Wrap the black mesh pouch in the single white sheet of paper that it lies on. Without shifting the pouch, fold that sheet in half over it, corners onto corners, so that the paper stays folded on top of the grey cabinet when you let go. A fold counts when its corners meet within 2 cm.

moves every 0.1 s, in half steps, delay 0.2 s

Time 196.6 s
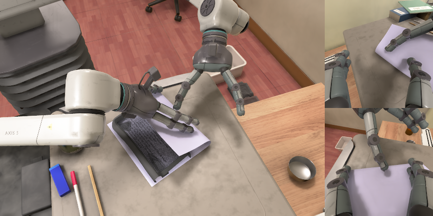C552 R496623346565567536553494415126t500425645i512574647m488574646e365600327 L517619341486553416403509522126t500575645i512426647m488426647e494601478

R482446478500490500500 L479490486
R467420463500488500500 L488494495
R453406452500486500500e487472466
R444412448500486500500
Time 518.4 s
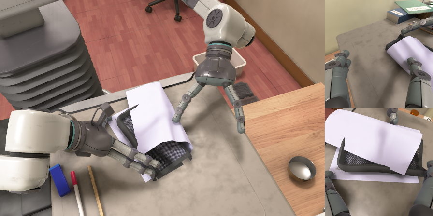C552 R471631327560573533561485422126t500398625i512602629m488603629e342583305 L516621332480553418405508529126t500575645i512426647m488426647e498601469

hold
hold
R495500498495502496500 L497496499
R494498496495506494500t500502502e491494496 L498496496
R494498496 L500496496
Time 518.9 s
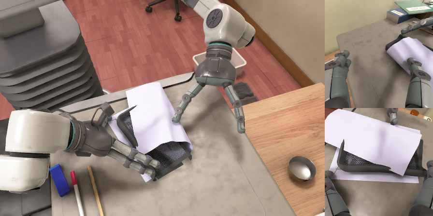C552 R471631327560573533561485422126t500398625i512602629m488603629e342583305 L516621332480553418405508529126t500575645i512426647m488426647e498601469

R494500496494506496500 L500496496
R492500497494506496500 L500498496
R492500497494506496500 L499496494
R492500497495506496500 L499496494
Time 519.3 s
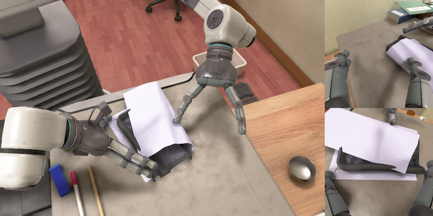C552 R470631326562573529557483420126t500398625i512602629m488603629e340582304 L516621331480553418405508529126t500575645i512426647m488426647e498601468

R495500498495506496500 L499496494
hold
hold
hold
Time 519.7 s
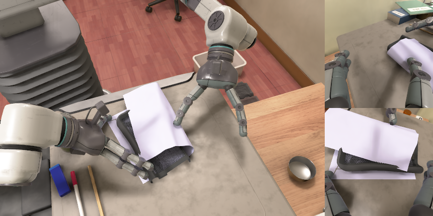C552 R469630325564572526554481418126t500398625i512602629m488603629e338581303 L516621329480553418405508529126t500575645i512426647m488426647e499602466

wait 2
R498502501497500499500t500503503 L503496501
R498504501 L509498500
R500504500497498499500 L512498501
R501504502499498498500t500503502 L510498502
L513498503
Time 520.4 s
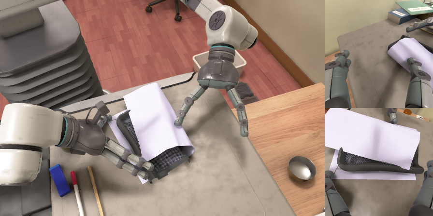C552 R469631325564573526554482418126t500398626i512602629m488603629e338581303 L517621329480553418405509529126t500575645i512426647m488426647e499602466

L513500503
R497502499496500497500 L513500503
L514500502
L513500503
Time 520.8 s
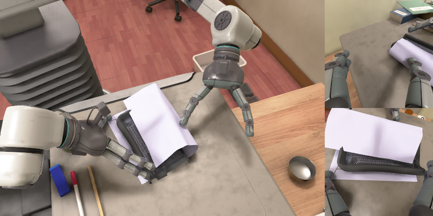C552 R469631326563573528555483419126t500398625i512602629m488603629e339581304 L520621329480553418405508529126t500575645i512426647m488426647e499602465

L509500504
L507500505
L508500507
L508500507
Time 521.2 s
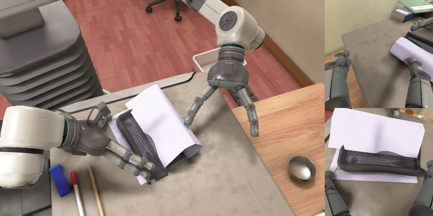C552 R469631326563573528556483419126t500398625i512602629m488603629e339581304 L523622330480553418405508529126t500575645i512426647m488426647e499602465

L506502508
L505502509
L505504509
L505502509
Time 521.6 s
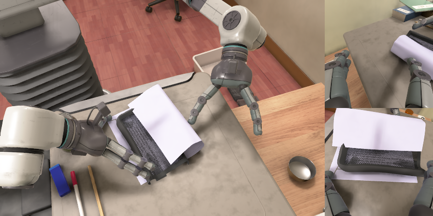C552 R469631326563573528556483419126t500398625i512602629m488603629e339581304 L525622331480553418405509529126t500575645i512426647m488426647e499602465

L505504509
L505504509
L505504509
L504504507
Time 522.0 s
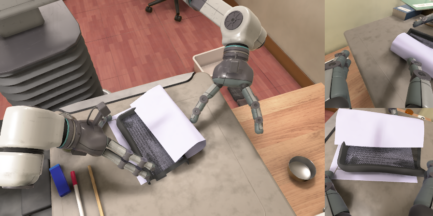C552 R469631326563573528556483419126t500398625i512602629m488603629e339581304 L526624333480553418405508529126t500575645i512426647m488426647e499602466

L502504508
L502504508
L502504508
L502504508
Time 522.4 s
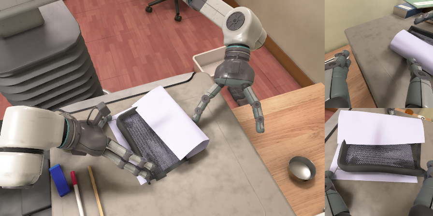C552 R469631326563573528556483419126t500398625i512602629m488603629e339581304 L528625334480553418405509529126t500575645i512426647m488426647e498602467

L501504506
Rt500502503 L503504505
L503504505
Rt500502502
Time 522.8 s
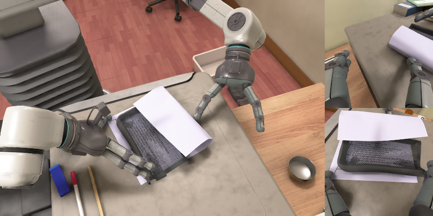C552 R469631326563573528556483419126t500398625i512602629m488603629e339581304 L528627336480553418405508529126t500575645i512426647m488426647e498602468

L499500503
hold
hold
hold
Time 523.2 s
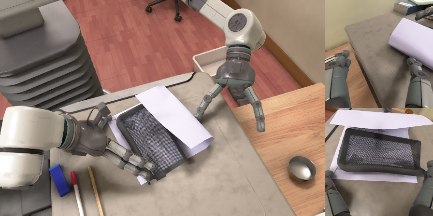C552 R469631325563573528556483419126t500398626i512602629m488603629e339581304 L529628337480553418405508529126t500575645i512426647m488426647e497602468

hold
hold
Rt500502501
R498502501
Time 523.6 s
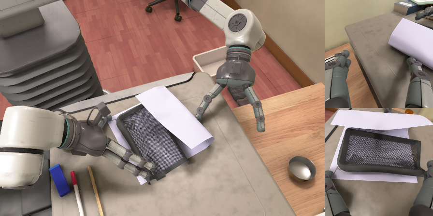C552 R469631325563573528556483419126t500398626i512602629m488603629e339581304 L529628337480553418405508529126t500575645i512426647m488426647e497602468

R503502505496492497500
R509502509497482499500
R515502512497476499500
R517502516496474497500 L498496501
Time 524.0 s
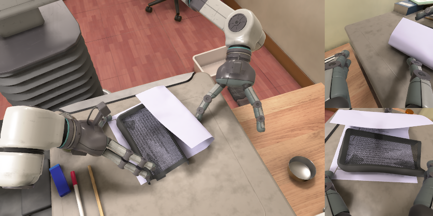C552 R470631326562573529557483420126t500398626i512602629m488603629e339582304 L529628337480553418405508529126t500575645i512426647m488426647e497602468

R516502519496470497500
R514502520497470499500
R512504519497472499500
R510504515499476498500t500501501
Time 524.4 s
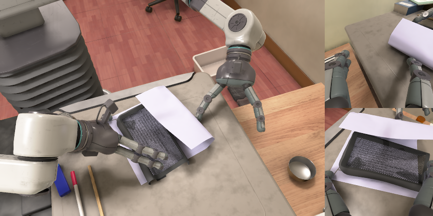C552 R473631329556573540571484431126t500398626i512602629m488603629e346583306 L529628337480553418405509529126t500575645i512426647m488426647e497602468

R506502512498482496500
R503502510496488497500
R500502504496494497500t500501501 L496494500
L493492499
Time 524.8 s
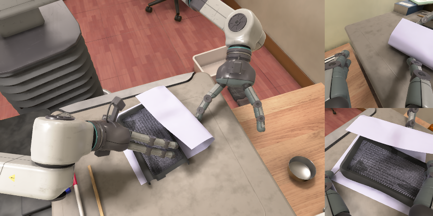C552 R475631332548573549581485443126t500398626i512602629m488603629e354584308 L529628337480553418405508529126t500575645i512426647m488426647e497602468

L492490497
Rt500501501 L491490496
R496502500 L491490496
L491490496
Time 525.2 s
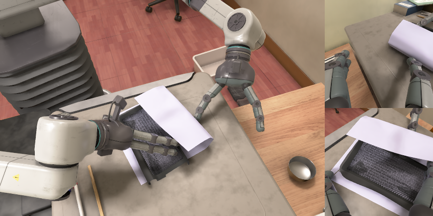C552 R476631333546573550583485446126t500398626i512602629m488603629e355583309 L528627336480553418405508529126t500575645i512426647m488426647e498602468

R495502498498502496500 L491488496
L491488496
R494502496496504497500 L489488497
R494502496496506497500 L489488497
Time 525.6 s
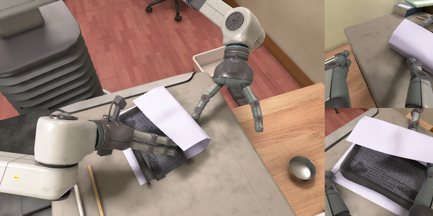C552 R476631333546573550583485446126t500398625i512602629m488603629e355583309 L527626335480553418405509529126t500575645i512426647m488426647e498602468

R493502495498508496500 L489490497
R493502495498506496500 L491490496
hold
L497494499
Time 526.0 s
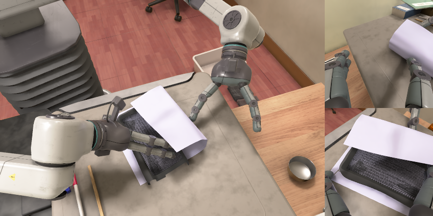C552 R475631332548573548580485442126t500398625i512602629m488603629e353583308 L525624334480553418405508529126t500575645i512426647m488426647e498601468

hold
hold
hold
hold
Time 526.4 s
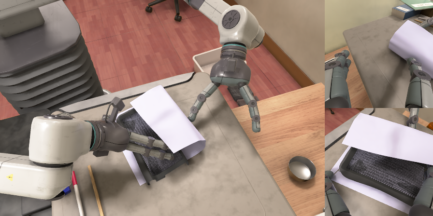C552 R475631332549573548579485441126t500398625i512602629m488603629e352583308 L525624334480553418405508529126t500575645i512426647m488426647e499601468

R495502498498504496500 L495494498
R493500495498508496500 L491492496
R490500494496510497500t500501501 L487492493
R490500494496510497500 L488492495
R491502496498508496500 L490492494
R493502495498508496500 L490492494
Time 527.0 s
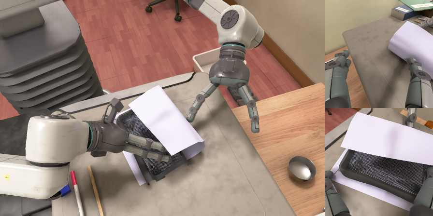C552 R475631331551573546577485438126t500398625i512602629m488603629e351583307 L524623333480553418405509529126t500575645i512426647m488426647e499601468

R493502495496508497500 L489492492
R493502495496508497500 L489492492
R494502496498506496500
Rt500501501 L496496500
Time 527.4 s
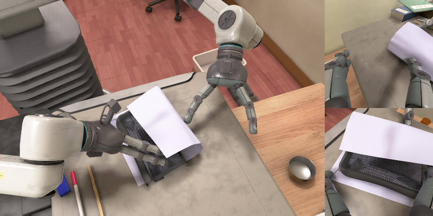C552 R474631330554573542573485433126t500398625i512602629m488603629e348583306 L522622331480553418405508529126t500575645i512426647m488426647e499601467

hold
hold
hold
hold
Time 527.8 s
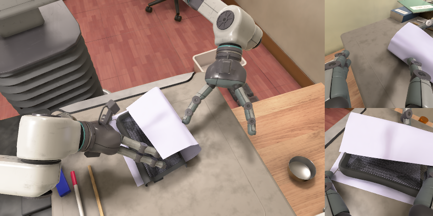C552 R473631329555573541571485431126t500398625i512602629m488603629e347583306 L522622331480553418405508529126t500575645i512426647m488426647e499601466

R493502499496504497500 L495496498
R491502496495508498500 L489496497
R491502496496510500500 L488494495
R490502494496510500500 L488494495
R491502496496510497500 L488496495
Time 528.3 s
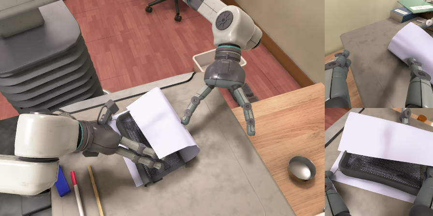C552 R473631328556574538569485429126t500398625i512602629m488603629e346583306 L521622330480553418405509529126t500575645i512426647m488426647e499601466

R491502496496510497500 L487496496
R491502496496508497500 L487496496
R491502496496508497500 L488496495e496508488
Rt500502502
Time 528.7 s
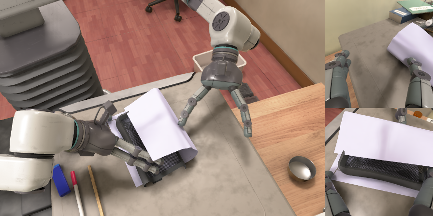C552 R471631327558574534564485425126t500398625i512602629m488603629e344582305 L519621329480553418405508529126t500575645i512426647m488426647e499601466

hold
hold
hold
hold
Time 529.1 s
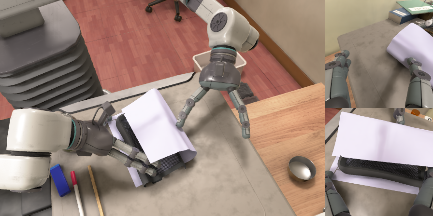C552 R471631327559574532562485423126t500398625i512602629m488603629e342582304 L518621329480553418405509529126t500575645i512426647m488426647e499602465

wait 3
R495502498496504497500 L494496496
R492502497496508497500 L490496494
R491502496496508497500 L487496493
R491502496496508497500 L490496494
R491502496497508499500 L490494494
R492502497496508500500 L490494494
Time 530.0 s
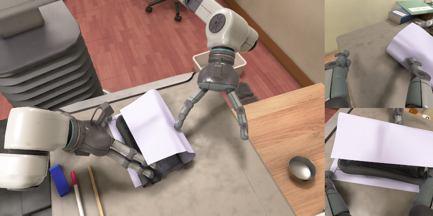C552 R470631326560574531559485421126t500398626i512602629m488603629e341581304 L517621328480553418405508529126t500575645i512426647m488426647e499602464

R492502497495508498500 L489496492
R492500497495508498500 L490498494
L494498496
R496502500t500502501
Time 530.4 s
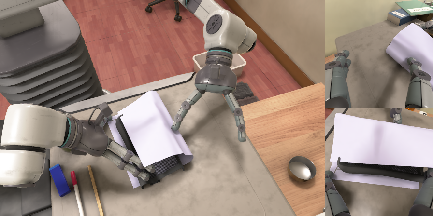C552 R469631325561575527554485417126t500398626i512602629m488603629e340580303 L515621326480553418405509529126t500575645i512426647m488426647e499602463

R497502499497502499500 L498496501
hold
R497502499t500501501
hold
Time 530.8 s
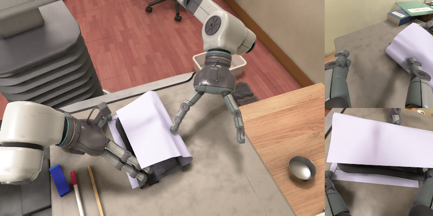C552 R469631325561575525552485416126t500398625i512602629m488603629e339580303 L514621325480553418405508529126t500575645i512426647m488426647e499603463

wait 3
R495502498496504500500 L495498498
R492502497496506500500 L491496496
R491502496496508500500 L488496495
R489502497496508500500 L488496495
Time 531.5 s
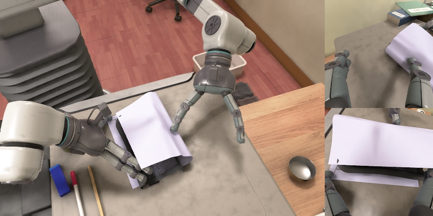C552 R469631325561575524552485416126t500398625i512602629m488603629e339580303 L514621325480553418405508529126t500575645i512426647m488426647e499603463

R489502497496508500500 L487496496
R492502497496508500500 L488496495
R492502497494508501500 L488496495
R492502497494508501500 L488496495
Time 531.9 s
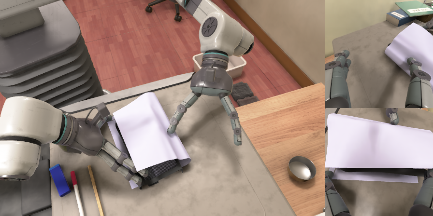C552 R467631324562576520547485413126t500398625i512602629m488603629e338578302 L512621324480553418405508529126t500575645i512426647m488426647e499603462

R492502497496506500500
hold
hold
hold
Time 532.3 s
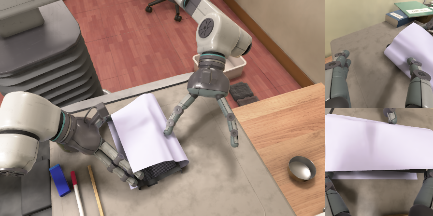C552 R466631323561577516543485411126t500398625i512602629m488603629e337577302 L511621323480553418405509529126t500575645i512426647m488426647e499603462

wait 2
R496502500496502497500 L495498498
R495502498496504500500 L492498497
R493502499496504500500 L489496497
R493502499496504500500 L490496498
R493502499496504500500 L490496498
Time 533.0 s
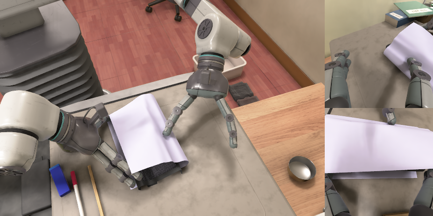C552 R466631323561578515541485410126t500398625i512602629m488603629e337577301 L510621323480553418405509529126t500575645i512426647m488426647e499603461

R493504499496506500500 L492498497
R493504499 L492498497
R495504498497504499500 L492498497
R494504496496506502500 L493498499
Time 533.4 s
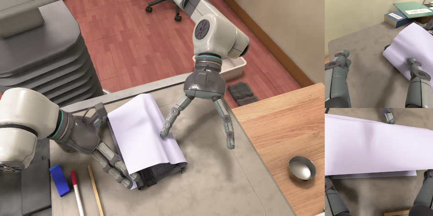C552 R465631323561578513539484409126t500398625i512602629m488603629e337576301 L509621322480553418405508529126t500575645i512426647m488426647e499603461

R492504497497506504500
R492504497496506505500
R492504497497506504500 L496500502
R492504497497506504500
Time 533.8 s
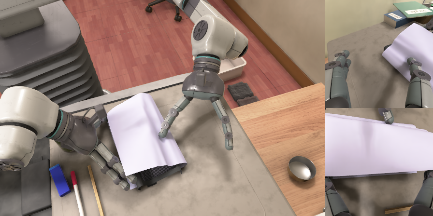C552 R464632322560579511536486408126t500398625i512602629m488603629e337576301 L508621322480553418405509529126t500575645i512426647m488426647e499603461

R492506497498506505500
R493504499498506505500 L497496499
R493504499498506505500
R493504499497506504500 L498498501
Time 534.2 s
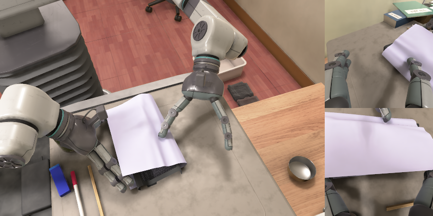C552 R463633322557582509532488406126t500398625i512602629m488603629e338575301 L507621322480553418405508529126t500575645i512426647m488426647e498604461

R492504497497506504500 L498498501
R492504497498506505500
R493506499498504505500t500501502
R493504499498504505500
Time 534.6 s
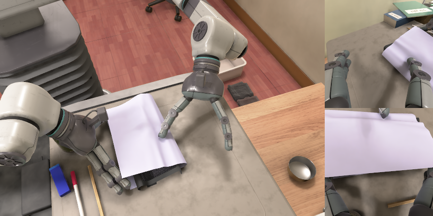C552 R462633321554584507528490405126t500398625i512602629m488603629e338575301 L508622322480553418405508529126t500575645i512426647m488426647e498604461

R493504499497504504500
R493504499496504505500
R493504499496504505500t500502501
R493504499497506504500
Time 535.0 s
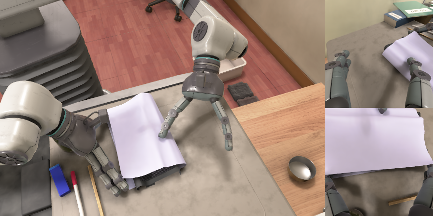C552 R462634321552585507526492404126t500398626i512602629m488603629e339574301 L508622322480553418405508529126t500575645i512426647m488426647e498604461

R493504499497506504500
R493502499
R493502499496504502500
hold
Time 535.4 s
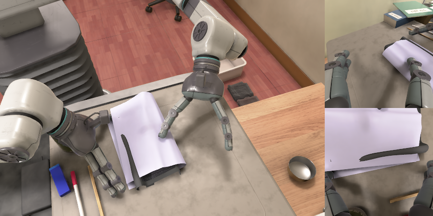C552 R461634321549587505522493403126t500398625i512602629m488603629e340573300 L508622322480553418405508529126t500575645i512426647m488426647e498604461

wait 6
L497498499
R496500500 L497500499
R496496500t500502502
R496494500
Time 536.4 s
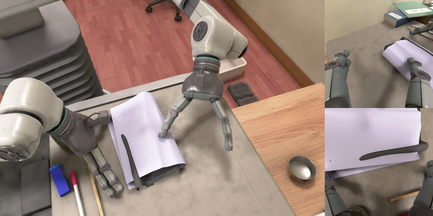C552 R460634321548588504521494402126t500398625i512602629m488603629e340573300 L508622322480553418405508529126t500575645i512426647m488426647e498604461

R497494499 L496498502
R497492499t500502501
R496492500498500501500 L497498499
R496492502t500500499
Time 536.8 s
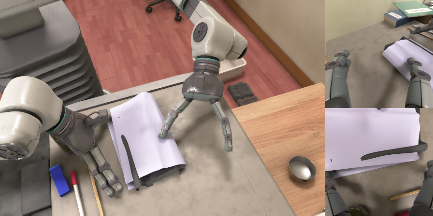C552 R460634321548588504521493402126t500399626i512602629m488603629e340573300 L507622321480553418405508529126t500575645i512426647m488426647e498604461

R496492502497500504500t500498499
R497492499497500504500t500498499 L497498499
R494492496498498505500
R491494496499498507500
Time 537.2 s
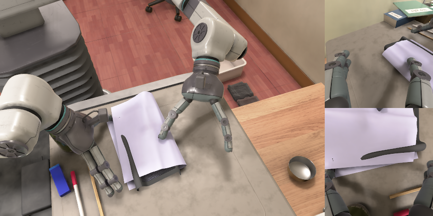C552 R460633321547588503521492403126t500400627i512602629m488603629e341572300 L507622321480553418405508529126t500575645i512426647m488426647e498604461

R493492495497498508500 L497496499
R493492495497498508500
R493492495498498505500 L499496498
R493494495498496505500
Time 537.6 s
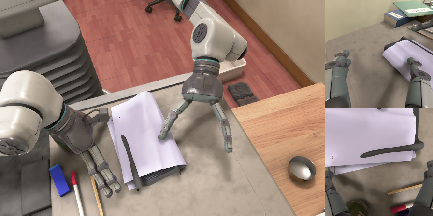C552 R459632320543590502522492403126t500398626i512602629m488603629e342570300 L507622321480553418405508529126t500575645i512426647m488426647e498604460

R493492495499496507500
R494486492498496510500
R493476490497494508500 L497496499
R496458488499494503500
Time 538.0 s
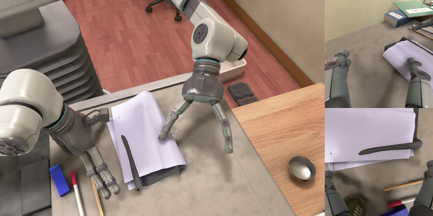C552 R458631318538592502525492404126t500398626i512602629m488603629e343569299 L508622321480553418405508529126t500575645i512426647m488426647e498604460

R497450490502494499500
R499460494
hold
L498498501
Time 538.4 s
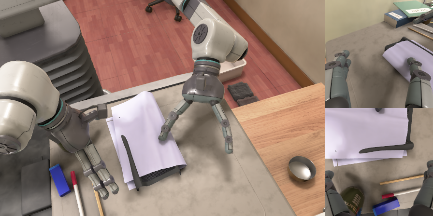C552 R457625316535594503529492405126t500398626i512602629m488603629e344565299 L508622320480553418405508529126t500575645i512426647m488426647e498604460

hold
hold
hold
Rt500501501i500499501m500498501
